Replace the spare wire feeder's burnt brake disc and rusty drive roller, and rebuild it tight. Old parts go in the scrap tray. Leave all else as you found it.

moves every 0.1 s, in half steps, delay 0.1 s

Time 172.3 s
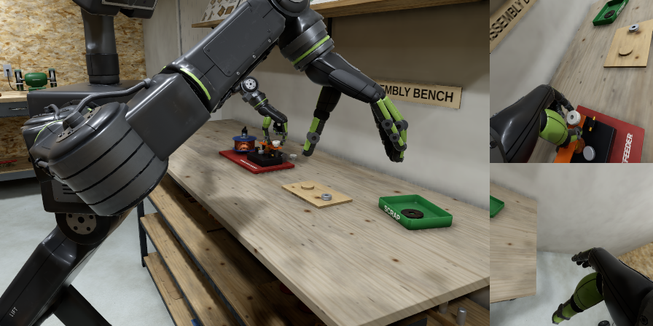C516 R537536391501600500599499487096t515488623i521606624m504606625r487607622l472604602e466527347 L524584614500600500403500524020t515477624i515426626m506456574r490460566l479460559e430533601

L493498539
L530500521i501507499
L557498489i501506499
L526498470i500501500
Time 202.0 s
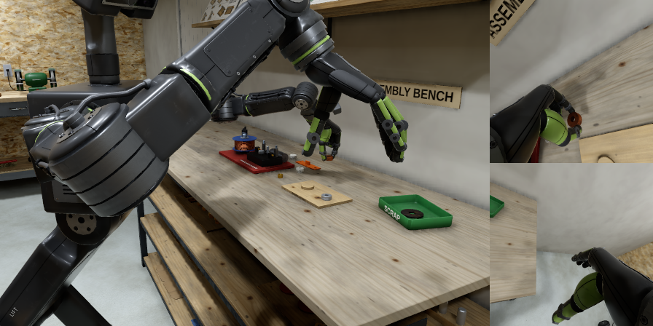C516 R537536391501600500599499487096t515488623i521606624m504606625r487607622l472604602e466527347 L568586559499600500420499441014t515474624i516435626m506455562r490457556l478459551e483551585

L563512412501528498500
L563512412498528499500e558508442
L563514412498528499500
L565512413500528497500
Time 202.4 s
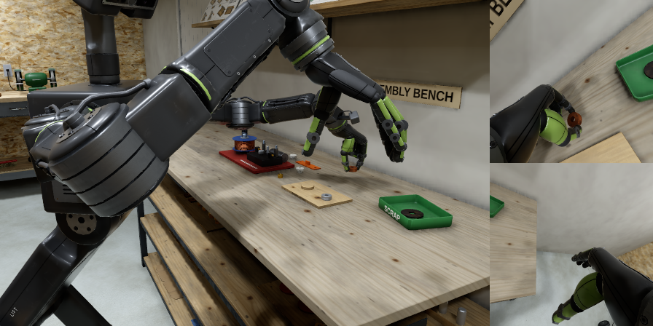C516 R537536391501600500599499487096t515488623i521606624m504606625r487607622l472604602e466527347 L581589542499600500410499456014t515474624i516435626m506455562r490457556l478459551e493553575

L565514413501528498500
L564512415501526498500
L561512415498526499500
L558512421498526499500
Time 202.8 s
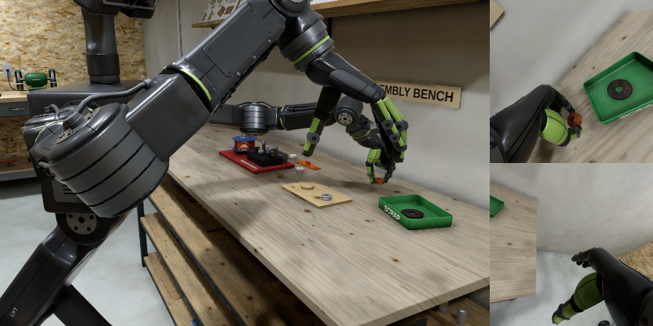C516 R537536391501600500599499487096t515488623i521606624m504606625r487607622l472604602e466527347 L597593521499600501402499478014t515474624i516435626m506455562r490457556l478459551e507554555

L545512439500520497500
L531512458500514497500
L514506481
hold
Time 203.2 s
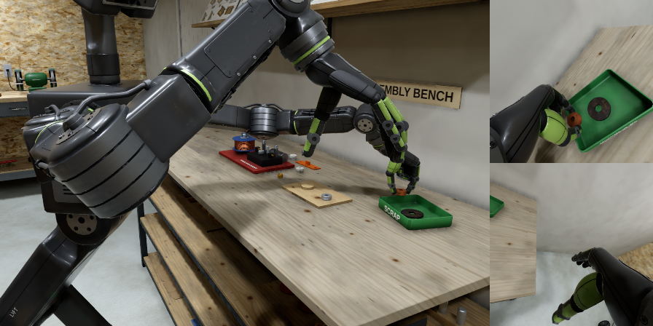C516 R537536391501600500599499487096t515488623i521606624m504606625r487607622l472604602e466527347 L604595511500600501401500490014t515474624i516435626m506455562r490457556l478459551e512554543

L497498503
hold
L497502503
L499522504
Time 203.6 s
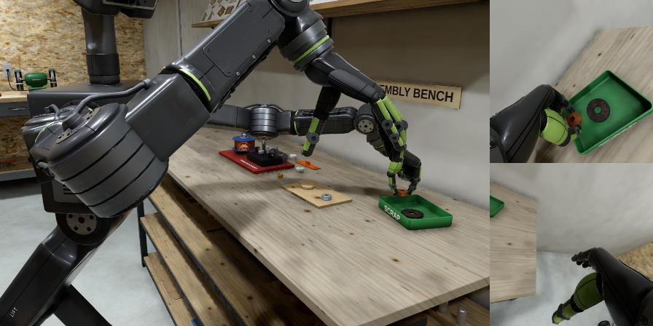C516 R537536391501600500599499487096t515488623i521606624m504606625r487607622l472604602e466527347 L604596511500600500401500489014t515474624i516435626m506455562r490457556l478459551e511554544

L499542507
L499546507
L498538506
L496520502
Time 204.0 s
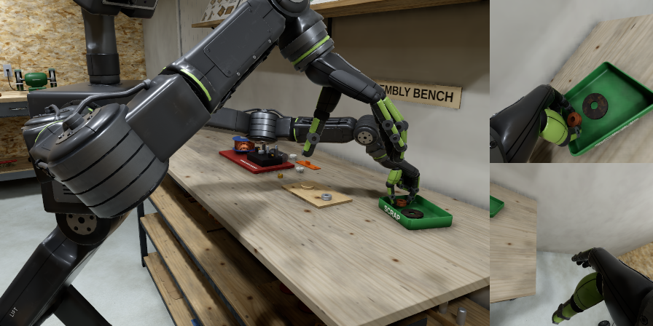C516 R537536391501600500599499487096t515488623i521606624m504606625r487607622l472604602e466527347 L605605512500600500401500489014t515474624i516435626m506455562r490457556l478459551e511558543

hold
hold
hold
L497502500t501491498i501509497
Lt500497499i500503499
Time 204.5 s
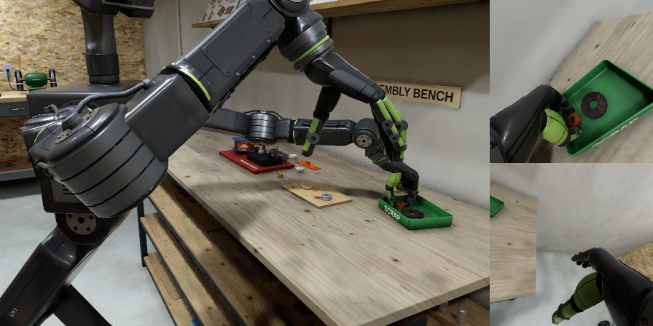C516 R537536391501600500599499487096t515488623i521606624m504606625r487607622l472604602e466527347 L605605512501600500401501489014t515474624i515435626m506455562r490457556l478459551e510558543

Lt500501500i500499500
L496496502t500503500i500497500
L496472502t500504500i500494500e507482501
L495446503t500516500i500481500m500501505r500500503l501501504e506472508
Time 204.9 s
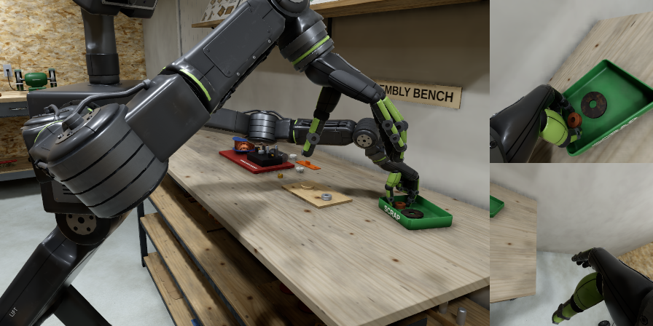C516 R537536391501600500599499487096t515488623i521606624m504606625r487607622l472604602e466527347 L605603512500600500401500489019t515477624i515432625m506455562r490457556l478459551e511557544

L475434507t500512500i500485500m500502507r500501504l500501503e496474531
L450440515500502500500t500507500i500491500m500502507r500502507l501502506e484486555
L426462523500504500500i500499500m500500506r500501504l500501503
L410486527499506502500m500500505r500499503l500500503
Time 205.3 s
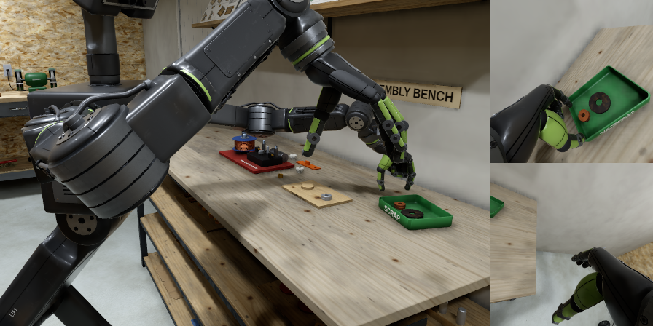C516 R537536391501600500599499487096t515488623i521606624m504606625r487607622l472604602e466527347 L596592515501600501400501491037t515489624i515417626m506457571r490459562l478461556e507554555

L403498529r500500502l500500502
L403500529499504502500r500500502
L403500529500506503500
L403498529500506503500r500501501l501500501
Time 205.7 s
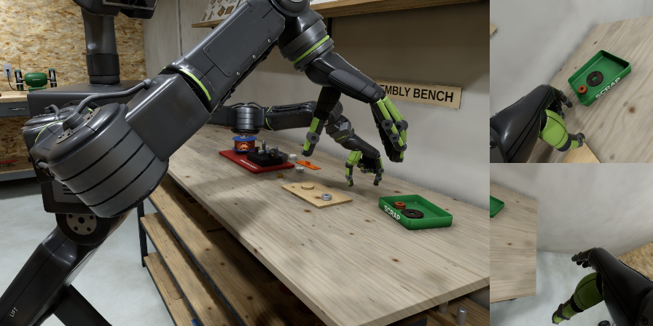C516 R537536391501600500599499487096t515488623i521606624m504606625r487607622l472604602e466527347 L578592520501600500400501494037t515489624i515418626m506457574r490459564l478461558e498556569

L404498528499506502500r500501501e440490562
L412502524r500501501e443484556
L437512517
L465518509500502503500
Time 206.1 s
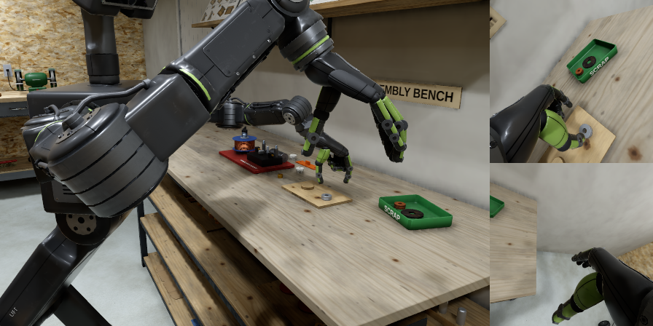C516 R537536391501600500599499487096t515488623i521606624m504606625r487607622l472604602e466527347 L558593526501600500400501497037t515489624i515418626m506457574r490460566l479461559e483554584

L486512504
hold
hold
hold
hold
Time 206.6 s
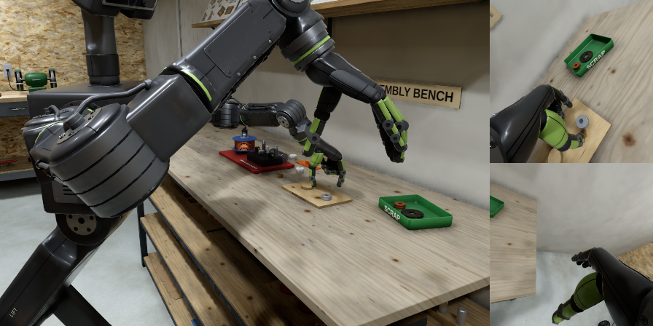C516 R537536391501600500599499487096t515488623i521606624m504606625r487607622l472604602e466527347 L556595527500600500400500498037t515489624i515418626m506457574r490460566l479461559e482555585

hold
L499498502
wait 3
L497514500t500495500i500505500
L498528499
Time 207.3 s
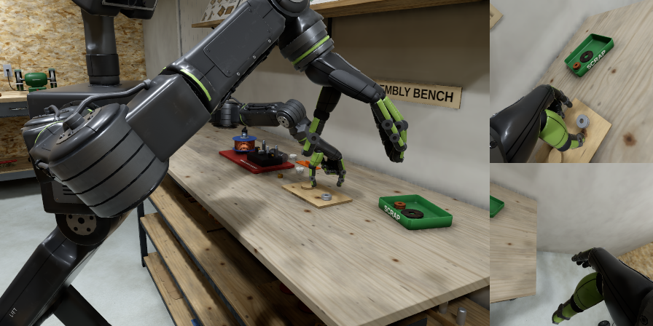C516 R537536391501600500599499487096t515488623i521606624m504606625r487607622l472604602e466527347 L556596527500600500400500498035t515488624i515419626m506457574r490460566l479461559e482555585

L498534499i500505500
L498530499t500496500i500505500
L497522500i500505500
L497514500t500496500i500506500
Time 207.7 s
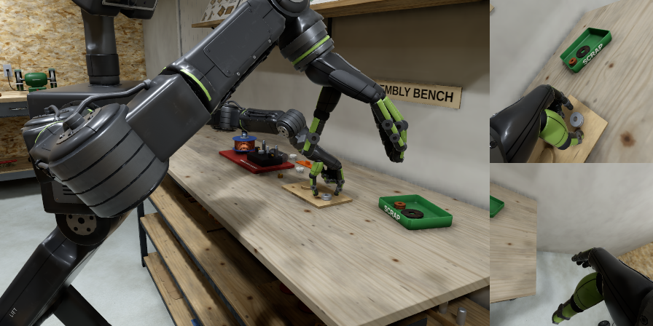C516 R537536391501600500599499487096t515488623i521606624m504606625r487607622l472604602e466527347 L556603527499600500400499498026t515482624i515426626m506457574r490460566l479461559e481557585

Lt500496500i500506500
Lt500496500i500506500
Lt500496500i500506500
Lt500496500i500506500
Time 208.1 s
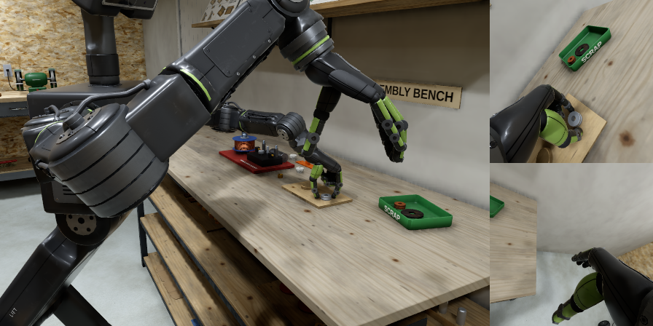C516 R537536391501600500599499487096t515488623i521606624m504606625r487607622l472604602e466527347 L556604527500600500400500498018t516478624i515432626m506457574r490460566l479461559e481558585

Lt499496500i500506500
Lt499500500i500503500
Lt500496499i500506498
Lt501491498i501510497m500500497r500500497l500500498
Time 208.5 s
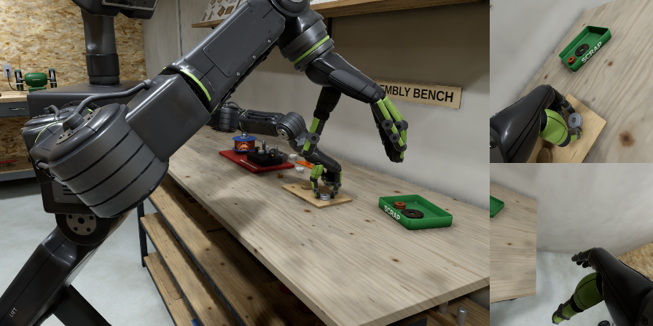C516 R537536391501600500599499487096t515488623i521606624m504606625r487607622l472604602e466527347 L556603527500600500400500498016t515477625i515436626m506457574r490460566l479461559e481557585

Lt502487497i502512496
Li502511497m500500497r500500497l501500497
Lt501487497i502512497m500500497r500500497
Lm500500497l501499498
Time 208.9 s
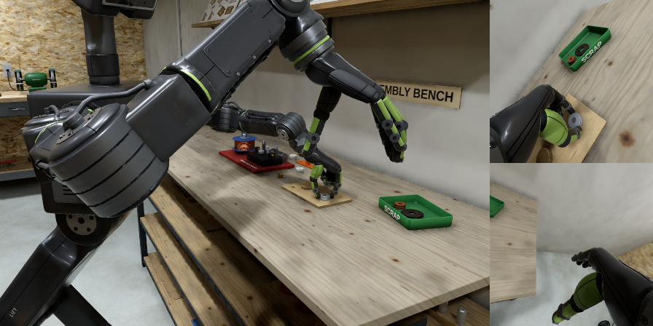C516 R537536391501600500599499487096t515488623i521606624m504606625r487607622l472604602e466527347 L556604527500600500400500498014t515476624i516436626m506457570r490460562l479461556e481558585

L497492500m500500497r500500497l500500498
L495466506500498500500
L493440518500494497500m500500497r500499497l500500498
L481436547500482497500
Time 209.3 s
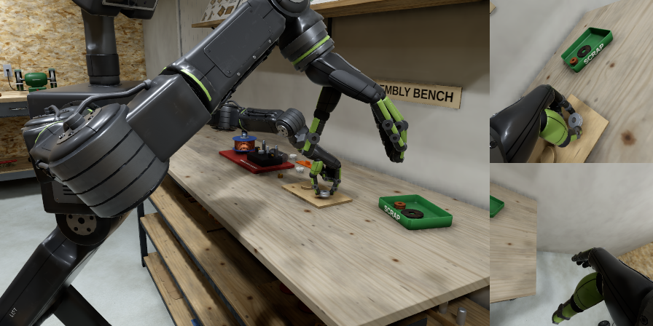C516 R537536391501600500599499487096t515488623i521606624m504606625r487607622l472604602e466527347 L556597528500600500400500496014t515475624i516436626m507457567r490460559l479460554e480555586

L468448576500470500500m500500497r500499498l500499498
L462464592499464502500
L461476596499462502500
L461482596500462500500m500499499r499499499l500499499
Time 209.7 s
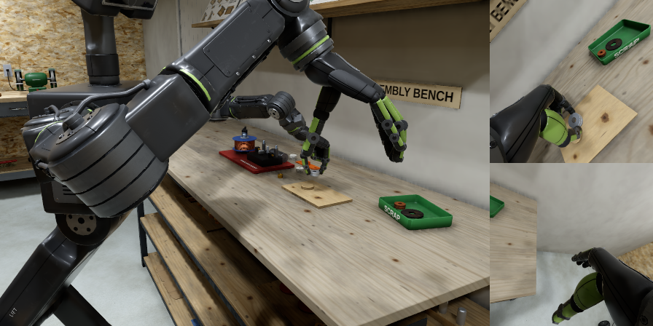C516 R537536391501600500599499487096t515488623i521606624m504606625r487607622l472604602e466527347 L548589547500600499404500471014t515475624i516436626m507457564r490459557l479459552e469548594

L461482596502462501500
L461482596502462501500
L461482596500462500500t502488497m500499499r500498499
L461482599500462500500
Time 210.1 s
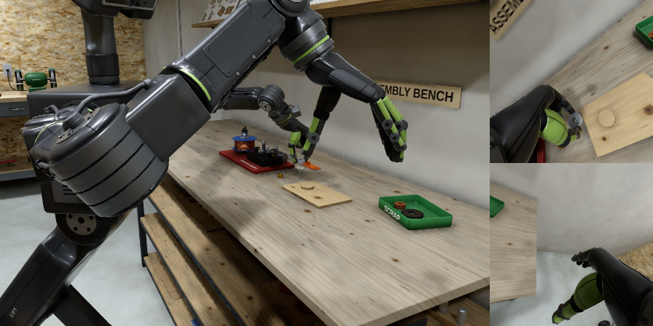C516 R537536391501600500599499487096t515488623i521606624m504606625r487607622l472604602e466527347 L540586568500600500416500445015t515475624i516436626m507455563r490458556l478459551e456541599

L461480599500462500500
L461480596502462501500
L461482596502462501500
L461482596500462500500
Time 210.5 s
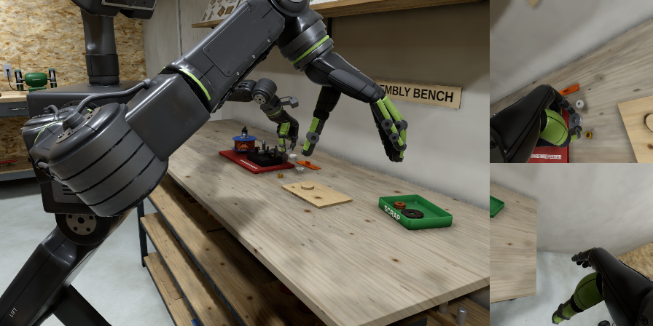C516 R537536392501600500599499487096t515488623i521606624m504606625r487607622l472604602e466527347 L532582590500600500435500424015t516475624i516436626m507455563r490457556l478459551e444533601

L460482595500462500500
L460480595502462501500e470488501
L463482595502464501500e476494500
L464494593501464498500
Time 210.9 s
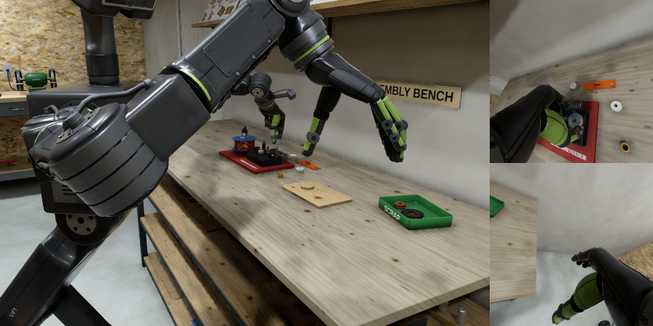C516 R537536392501600500599499487096t515488623i521606624m504606625r487607622l472604602e466527347 L524579611500600500459500409015t516475624i516436626m507455563r490457556l478459551e438530601

L466508585501466498500
L475526556500478500500
L486538525502490501500
L495526506503496500500
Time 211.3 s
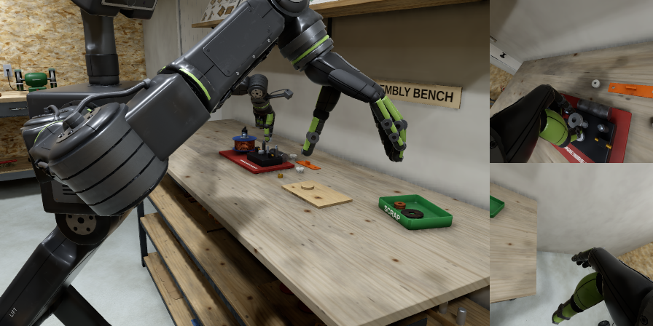C516 R537536392501600500599499487096t515488623i521606624m504606625r487607622l472604602e466527347 L519583623500600499475499403015t516475624i516436626m507455563r490457556l478459551e436529600

hold
hold
hold
hold
hold
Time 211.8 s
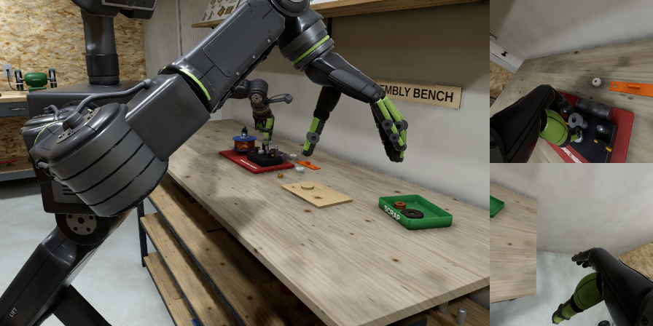C516 R537536392501600500599499487096t515488623i521606624m504606625r487607622l472604602e466527347 L519586624500600500476500403015t516475624i516436626m507455563r490457556l478459551e436529600

hold
L498496496
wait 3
L498496496
hold
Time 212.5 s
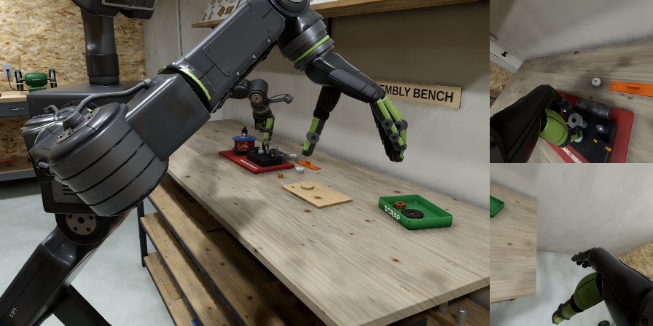C516 R537536392501600500599499487096t515488623i521606624m504606625r487607622l472604602e466527347 L519586623500600500476500403015t516475624i516436626m507455563r490457556l478459551e436529600

L498500496
L497508497
L497516497
L498520499
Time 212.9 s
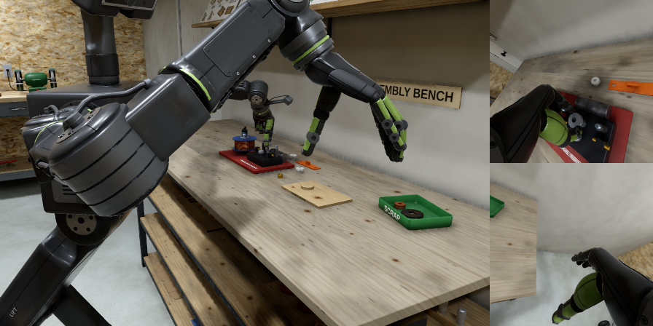C516 R537536392501600500599499487096t515488623i521606624m504606625r487607622l472604602e466527347 L519588623500600500476500403015t516475624i516436626m507455563r490457556l478459551e436529600

L498524499
L497526497
L497516497
hold
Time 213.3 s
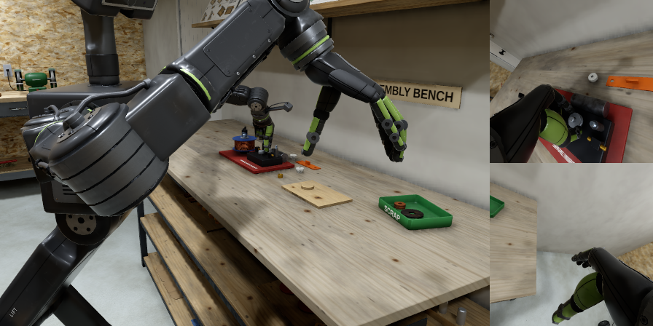C516 R537536392501600500599499487096t515488623i521606624m504606625r487607622l472604602e466527347 L519593623500600500476500403015t516475624i516436626m507455563r490457556l478459551e437529601

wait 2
L498496499t500491498i501510497
Lt500497499i500503499
Lt500501500i500499500
L500490497t500503500i500497500
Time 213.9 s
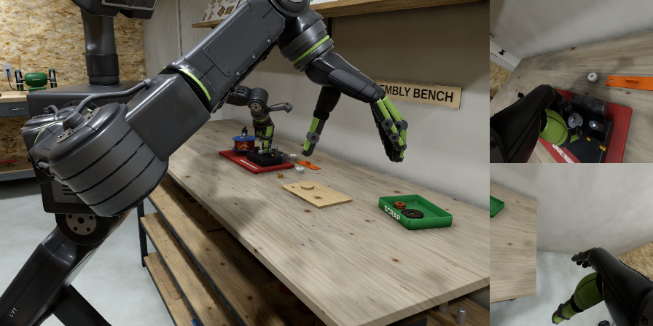C516 R537536392501600500599499487096t515488623i521606624m504606625r487607622l472604602e466527347 L519593623500600500476500403016t516476624i515436626m507455563r490457556l478459551e437529601

L500464494500502500500t500505500i500495500
L500436484500504500500t500510500i500487499m500501505r500502504l500500503
L507428456500512500500t500505500i500490499m500502507r500501503l500501503
L515436425500524500500t500501500i500494500m500502507r500502506l501502506
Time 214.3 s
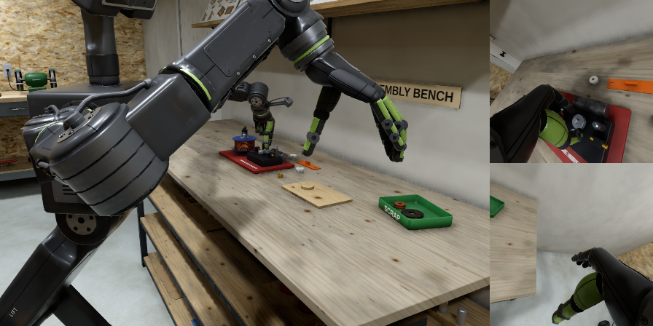C516 R537536392501600500599499487096t515488623i521606624m504606625r487607622l472604602e466527347 L520584621500600500474500403028t515484624i515426625m507456565r490458558l478459553e436528600

L519460405500532500500m500500506r500501504
L523484395499534502500m500500505r500500504l500500503
L524510393499534502500i500501500r500500502l500500502
L521530399500532500500r500500502
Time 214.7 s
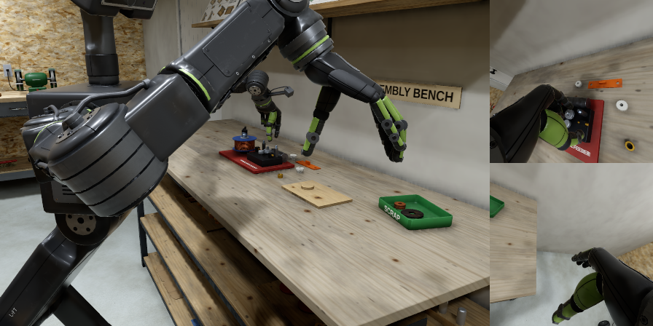C516 R537536391501600500599499487096t515488623i521606624m504606625r487607622l472604602e466527347 L524578603500600500455500411028t515483624i515423626m507457573r490459563l479460557e437529601

L516556421500526500500
L510576445498518499500r500500502l501500501
L504574471r500501501
L499556489500504500500r500501501
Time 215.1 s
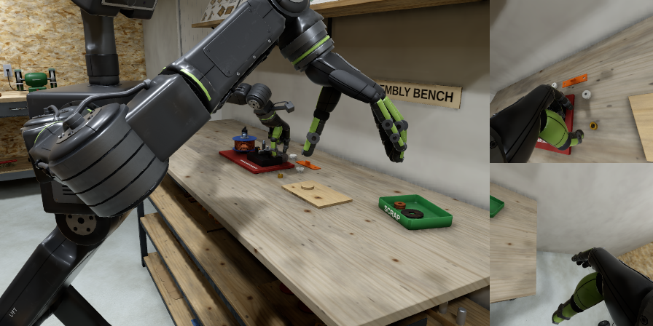C516 R537536391501600500599499487096t515488623i521606624m504606625r487607622l472604602e466527347 L528591585500600500438500421028t515483624i515424626m507457574r490459565l479461559e444533601

L497528497
L497506500
hold
hold
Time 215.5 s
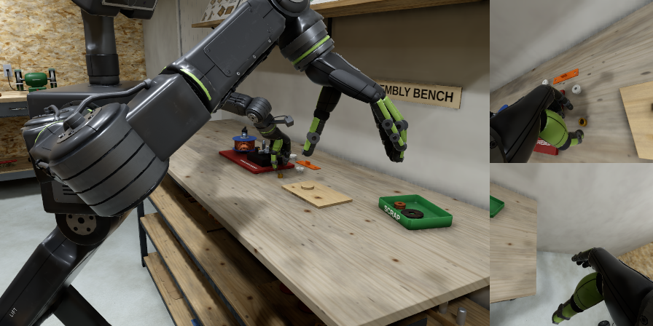C516 R537536392501600500599499487096t515488623i521606624m504606625r487607622l472604602e466527347 L528597585500600500437500422028t515483624i515424626m507457574r490460566l479461559e445534600

L500512497t500495500i500505500
L498528496
L498534496i500505500
L498528496t500497500i500506500
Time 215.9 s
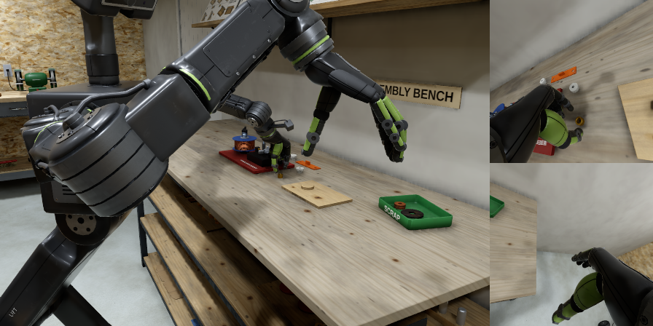C516 R537536391501600500599499487096t515488623i521606624m504606625r487607622l472604602e466527347 L528601584500600500437500422022t516479624i515428626m507457574r490460566l479461560e446535600

L498520499498500499500t500497500i500506500
L497512500t499497500i500506500
L497504500t499497500i500506500
Lt499496500i500506500
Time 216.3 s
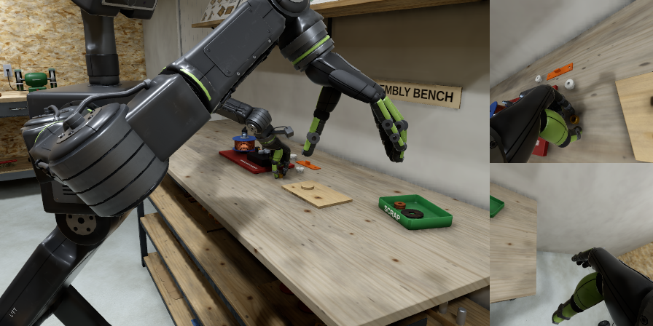C516 R537536391501600500599499487096t515488623i521606624m504606625r487607622l472604602e466527347 L528606584500600499437500422014t515475624i515436626m507457574r490460566l479461560e447536600

Lt500496500i500506500
Lt500496500i501506500
Lt500496500i501506500
Lt500498500
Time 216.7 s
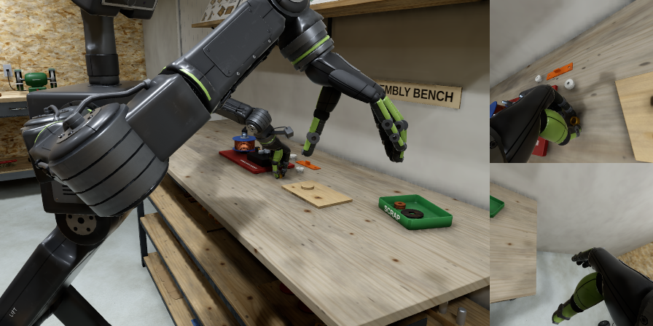C516 R537536391501600500599499487096t515488623i521606624m504606625r487607622l472604602e466527347 L528606584500600499437500422008t515472624i516441626m507457574r490460566l479461560e447536600

Lt501496499i501506498
Lt501492498i501509496m500500497r500500498l500500498
Lt501488496i502511495r500500497
Lt501488497m500500497r500500497l500500497
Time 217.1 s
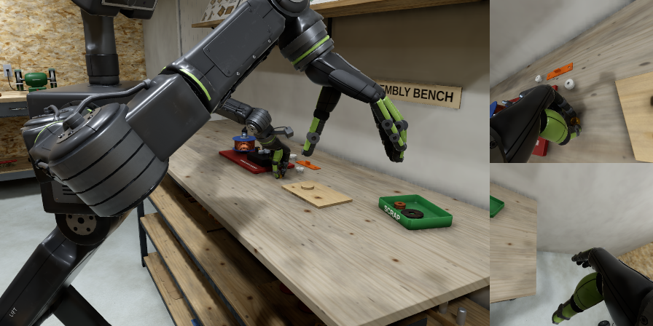C516 R537536391501600500599499487096t515488623i521606624m504606625r487607622l472604602e466527347 L528606584500600499437500422006t515471624i516444625m507457572r490460564l479461558e447536600

Lt501487497i502511496m500500497r500500497
Lm500500497r500500497l501500498
L498492499m500500497r500500497l501499498
L497466500
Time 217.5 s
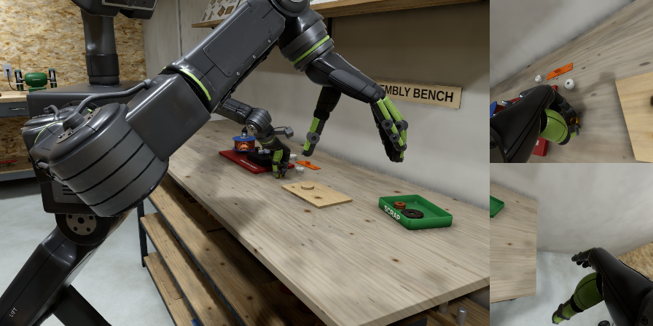C516 R537536392501600500599499487096t515488623i521606624m504606625r487607622l472604602e466527347 L528606584500600499437500422006t515471624i516443625m507457568r490460561l479460555e447536600

L496436505t502488497i502512496m500500497r500499497l500500498
L494412516500502500500
L491404529500506500500m500500497r500499498l500500498e460482503
L487414555500512500500e450476499
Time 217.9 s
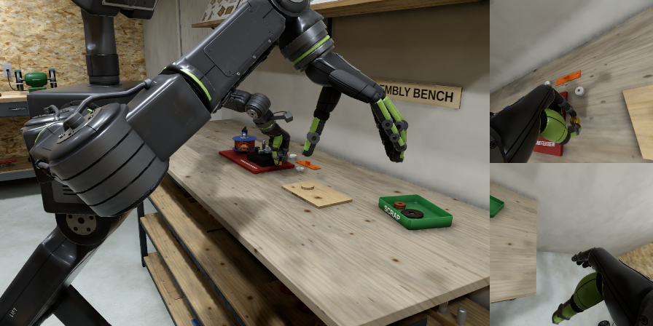C516 R537536391501600500599499487096t515488623i521606624m504606625r487607622l472604602e466527347 L527589588500600500436500423006t515470624i517443626m507457565r490459558l479460553e441531601

L483436578500516500500t502492498i501509497m500499498r499499498l500499498
L478464595500518500500t501495499i500506499m500499499r499498499l500499499
L477482602500520500500i500506498m500499501r500499501l500499501
L476496604500520500500t501493498i501508497
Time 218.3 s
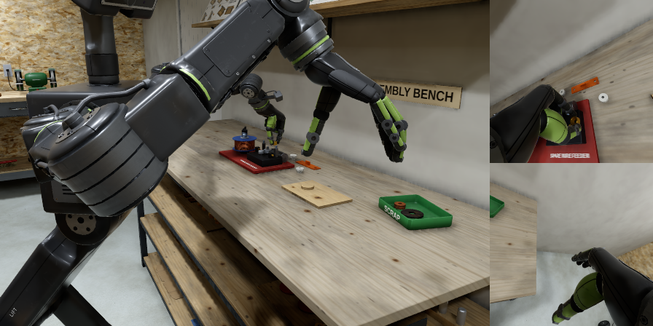C516 R537536392501600500599499487096t515488623i521606624m504606625r487607622l472604602e466527347 L523580607500600499426499432007t515471624i516443626m507456564r490458557l478459552e429525599

L478502595500520500500t501491498i501509497
L485518566501514498500t501490497i501510497m500500499r500500499l500500499
L491530535501506498500t501489497i502511496r499499498
L495522512t501488497i502512496
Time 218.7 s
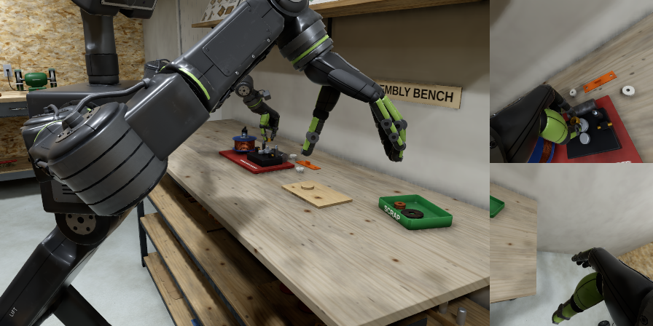C516 R537536392501600500599499487096t515488623i521606624m504606625r487607622l472604602e466527347 L520584623500600499420499440007t515471624i516443626m507455564r490457557l478459552e425523599

hold
L498498496m500500499l500500499
hold
hold
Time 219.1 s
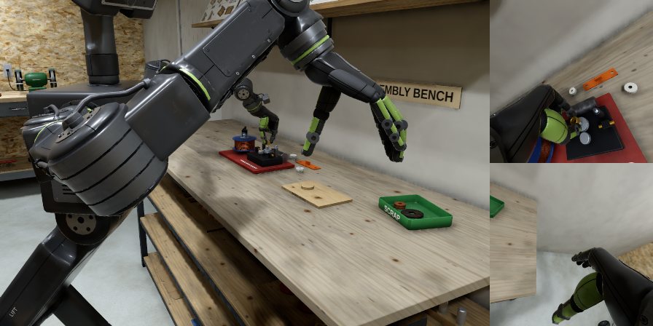C516 R537536392501600500599499487096t515488623i521606624m504606625r487607622l472604602e466527347 L520585623500600499420500440006t515470624i516443626m507455563r489457556l478459551e425523599

hold
L497498497
L498506496
L498512496
L497520497500502500500
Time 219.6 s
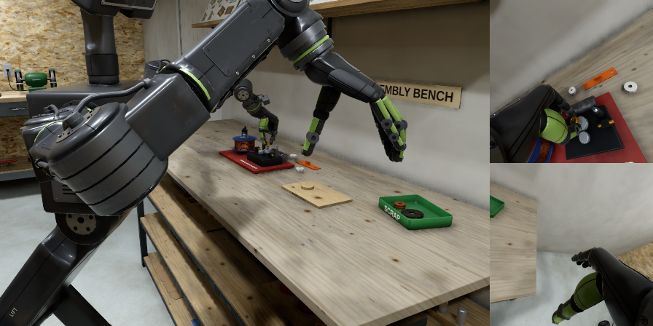C516 R537536392501600500599499487096t515488623i521606624m504606625r487607622l472604602e466527347 L520587623500600499420500440006t515470624i516443626m507455563r489457556l478459551e425523599

L498522499
L498514499
hold
hold
